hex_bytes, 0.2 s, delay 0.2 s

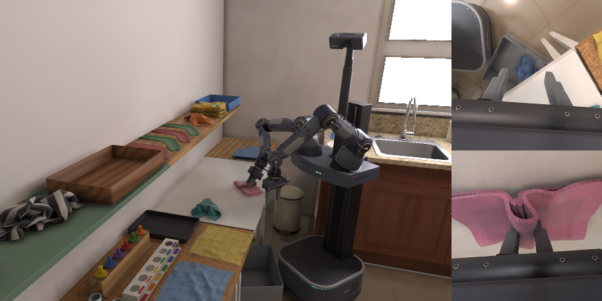R 154 908 1924, -49 85 -20, 38 0 -92, 21. L 253 798 1526, 1 100 0, -86 1 -52, 55. Base. Camera 1670, 0 33 94, 100 -1 0

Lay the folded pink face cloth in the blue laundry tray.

7FB8048028088057FADD78008008008008008007F1800800800
